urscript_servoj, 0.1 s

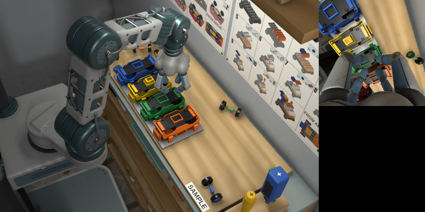R joints 64 -84 9 109 -3 60 92, 464 -15 143, 2 4 -100, 36 -93 -3, 38, tips 0 -28 157, 29 0 158, 0 28 157, -29 0 157. Torso joints 544. Base. Camera 51 -813 1135, 26 57 -78, 91 -42 0
servoj([1.1132, -1.4668, 0.1642, 1.9007, -0.0526, 1.0414, 1.6064])
rq_move(195)
set_thumb([0.000, -0.028, 0.157])
set_index([0.029, 0.000, 0.158])
set_middle([0.000, 0.028, 0.157])
set_ring([-0.029, 0.000, 0.157])
set_torso([0.544])
set_base([0.000, 0.000, 0.0000])

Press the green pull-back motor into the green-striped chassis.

servoj([1.2282, -1.4244, 0.2645, 1.7728, -0.0568, 1.0654, 1.2785])
rq_move(194)
set_thumb([0.000, -0.028, 0.158])
set_index([0.029, 0.000, 0.157])
set_middle([0.000, 0.029, 0.157])
